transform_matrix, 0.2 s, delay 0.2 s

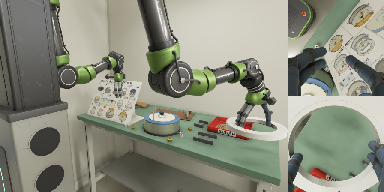R 537 -473 149, 0 0 -100, -71 71 0, 116, tips 0 -69 147, 12 64 149, -12 64 149. L 512 272 193, 0 0 -100, 82 57 0, 34, tips 0 26 145, 12 -25 147, -12 -25 147. Base. Camera -270 -506 409, 79 58 -20, 59 -80 -1
right matrix: -0.706 -0.708 0.004 0.537 -0.708 0.706 -0.003 -0.473 0.000 -0.005 -1.000 0.149; gripper: 0.116; thumb: 0.000 -0.069 0.147; index: 0.012 0.064 0.149; middle: -0.012 0.064 0.149
left matrix: -0.570 0.822 -0.004 0.512 0.822 0.570 0.003 0.272 0.004 -0.001 -1.000 0.193; gripper: 0.034; thumb: 0.000 0.026 0.145; index: 0.012 -0.025 0.147; middle: -0.012 -0.025 0.147
base: 0.000 0.000 0.000

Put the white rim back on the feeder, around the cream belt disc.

right matrix: -0.656 -0.755 -0.005 0.548 -0.755 0.656 -0.003 -0.356 0.006 0.002 -1.000 0.174; gripper: 0.126; thumb: 0.000 -0.108 0.122; index: 0.012 0.097 0.133; middle: -0.012 0.096 0.133
left matrix: -0.570 0.822 -0.003 0.512 0.822 0.570 0.002 0.272 0.003 -0.001 -1.000 0.193; gripper: 0.033; thumb: 0.000 0.025 0.145; middle: -0.012 -0.026 0.147
